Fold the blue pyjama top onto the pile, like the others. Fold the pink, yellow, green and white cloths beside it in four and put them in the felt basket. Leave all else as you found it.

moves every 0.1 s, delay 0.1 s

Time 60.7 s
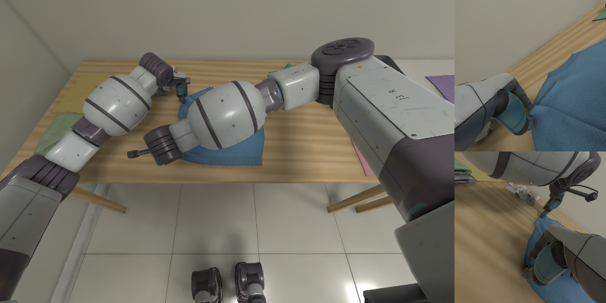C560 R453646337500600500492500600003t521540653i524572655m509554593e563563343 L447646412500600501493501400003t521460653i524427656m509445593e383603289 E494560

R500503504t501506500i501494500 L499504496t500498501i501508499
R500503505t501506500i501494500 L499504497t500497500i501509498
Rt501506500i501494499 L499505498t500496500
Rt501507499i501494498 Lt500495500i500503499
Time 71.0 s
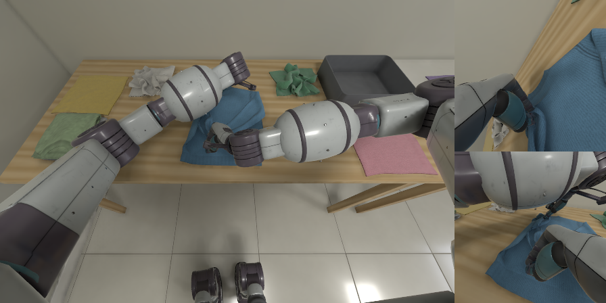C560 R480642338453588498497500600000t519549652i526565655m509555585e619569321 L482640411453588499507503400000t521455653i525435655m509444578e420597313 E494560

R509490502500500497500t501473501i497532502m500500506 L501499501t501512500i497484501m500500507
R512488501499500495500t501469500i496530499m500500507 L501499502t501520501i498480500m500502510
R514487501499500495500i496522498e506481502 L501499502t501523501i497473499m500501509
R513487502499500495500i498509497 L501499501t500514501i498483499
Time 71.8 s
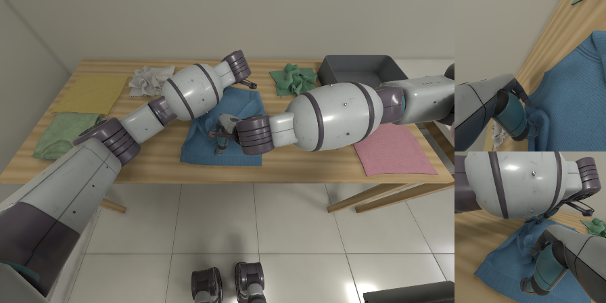C560 R490633339463593497498502600040t521516653i522599655m509554593e624558321 L483639412453588499507503400029t522476653i522408655m509446592e421597313 E494560

R510489502499499496500t501501501i500499500e504484500
R507492501499500497500 L500500501
R504496500t500501500
R501499500500500499500
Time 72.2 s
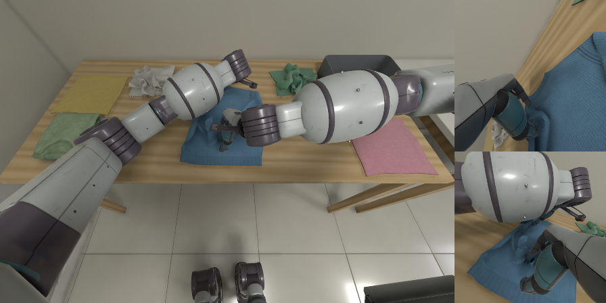C560 R494628340469595496497503600039t521517653i522598655m509554593e625552321 L483639413453588499507503400028t522476653i522408655m509445592e421597314 E494560

hold
hold
R509498505500500498500 L501495500499501499500
R519495511500500497500 L502490501499502497500
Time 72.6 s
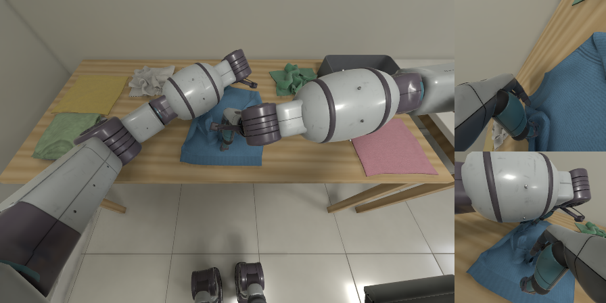C560 R495628340469595496497503600038t521518653i522598655m509554593e625552321 L483639413453588499507503400028t522476653i522408655m509445592e421597314 E494560

R529492519501500495500e520484486 L503483502498504496500
R535492524501500494500e520478485 L503481501497505495500
R537492528501500493500 L502480501496505494500
R536494530500500492500 L500484501496505493500
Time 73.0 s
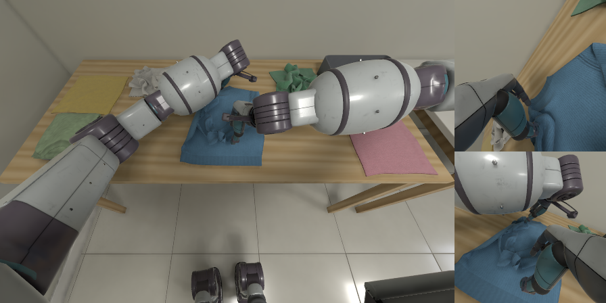C560 R506626348476597497497502600038t521518653i522598655m509554593e633546316 L485633414458591499502500400028t522476653i522408655m509445592e419595314 E494560

R533495530500500493500 L499487501496506493500
R530497530501500494500e509488491 L497491499496508493500
R526499528501500495500 L491493493497511493500e475499492
R522499527501500496500 L483494487497513493500
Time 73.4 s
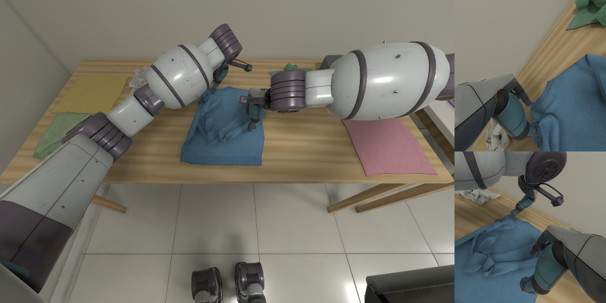C560 R521624360486599498497502600038t521518653i522598655m509554593e639540310 L485627414467594497492494401028t522475653i522408655m509445592e415593314 E494560

R521499527501501496500 L475494479497515493500
R520500528501501496500 L470496473497515493500
R519499529501500496500 L466496469497515493500
R518500529500500496500 L465497466497515492500e448501466
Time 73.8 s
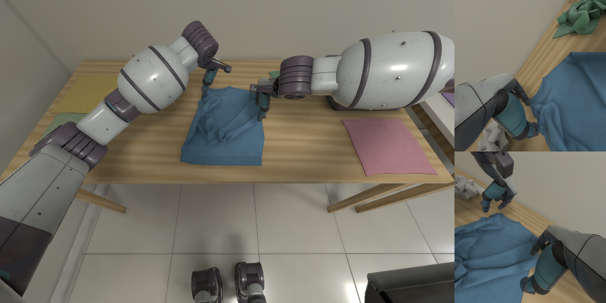C560 R530624372491600499498501600038t521518653i522598655m509554593e641538308 L476625406475597500470492405028t522475653i522408655m509445592e398595305 E494560

R518499530500500496500 L465497465496515492500
R517500530501500496500e498494503 L467498464496515493500
R516500530501500497500e495495505 L473500466496515493500
R514500528501500497500e494496506 L480500468496515493500
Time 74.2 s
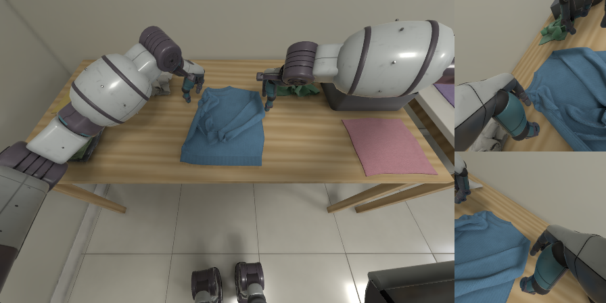C560 R538624385497600499497501600038t521518653i522598655m509554593e640536309 L462624391485599501449493414028t522475653i522408655m509445592e377595290 E494560

R511499522 L486500470497516495500
R507500515501499499500 L489500471498517497500
R505500511501498500500 L491501471498517497500
R504500510500498500500 L492501472498517497500
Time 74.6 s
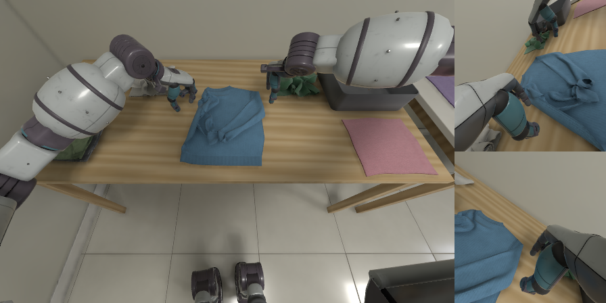C560 R543624395500600500497500600038t521518653i522598655m509554593e639535311 L456623378492600501430495429028t522475653i522408655m509445592e366593279 E494560

R505501511500498500500 L493501471498517498500
R504501511 L493502471498517498500
R505501511500498500500 L495501471498517498500
R504501511 L495502471498516498500
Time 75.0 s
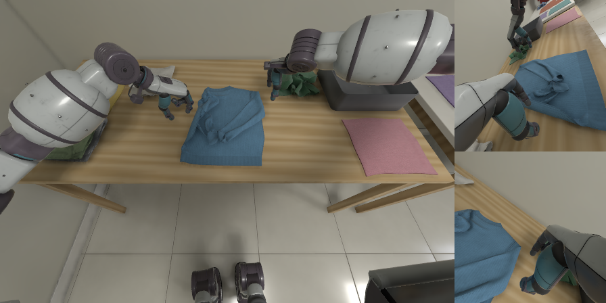C560 R545624400500600500494500600038t521518653i522598655m509554593e639535311 L453624365495600502414497449028t522475653i522408655m509445592e359591271 E494560

R504501511501498500500 L496502470498517498500
R504501511e497497503 L497502470498517498500
R504501511500498500500 L498502470498517499500
R503501511 L500503471499516499500
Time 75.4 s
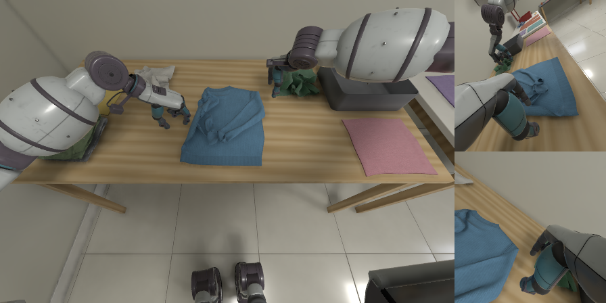C560 R546625404500600500491500600038t521518653i522598655m509554593e638535312 L452624353498600501404499471028t522475653i522408655m509445592e354590265 E494560

R503501509500499500500 L501503476499514499500e495496493
R503500507 L500502483498510499500
L500501491
R500502501 L501502496499502500500
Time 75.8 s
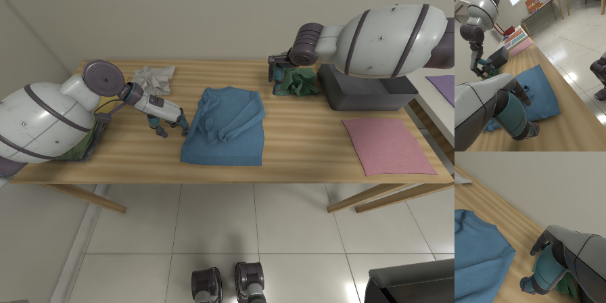C560 R547625408500600500489500599038t521518653i522598655m509554593e636535313 L452625343500600501400500490028t522475653i522408655m509445592e352589261 E494560

hold
R500500500
hold
Rt500497501i500505501m499500505
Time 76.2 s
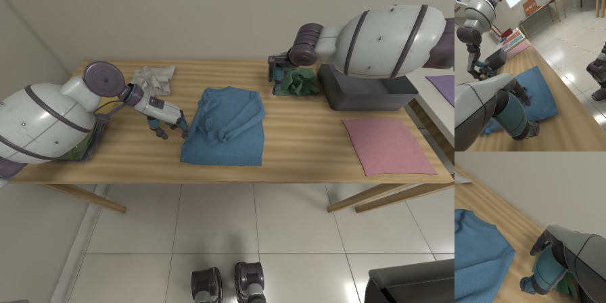C560 R547625409500600500490500599038t521518653i522598655m509554593e636535313 L452625342500600500400500492028t522475653i522408655m509445592e352589261 E494560

Rt500487501i502515501m499504524
R500500500500499500500t500478501i505523500m497529550
Rt501475499i506522499m497566554
Rt501481498i506514499m498563536
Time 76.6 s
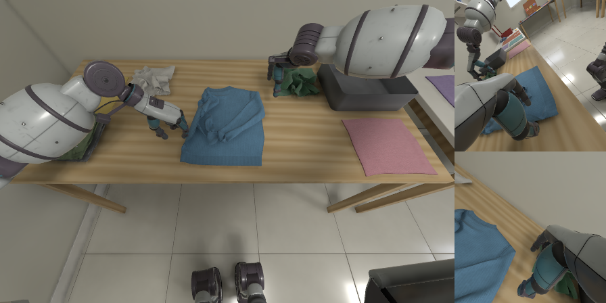C560 R547625409500600500489500599071t521501655i525617656m506567632e636535313 L452625342500600500400500492028t522475653i522408655m509445592e352589261 E494560

Ri504509498m500543511
Rt500496499m501521500
hold
hold
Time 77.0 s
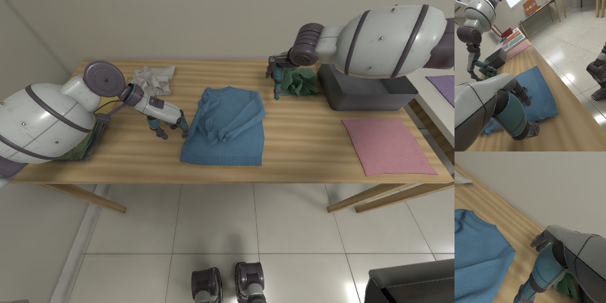C560 R547625409500600500489500599119t522487652i530627654m506626655e637535313 L452625342500600500400500492028t522475653i522408655m509445592e352589261 E494560

hold
Lt500504501i500495502m500500505
Lt499515502i501486502m499495525
Lt500524501i502472500m497470551
Lt500532498i505472498m497442553
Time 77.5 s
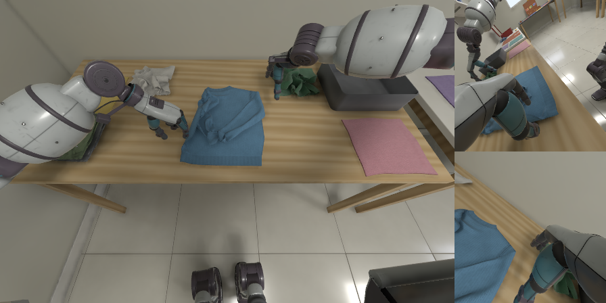C560 R547625409500600500489500599119t522486652i530627654m506630654e637535313 L452625342500600500400500492036t521480654i522402656m509446600e352589261 E494560

Lt501525497i507480498m498431535
Li506488498
Lm501477501
Lm500493499
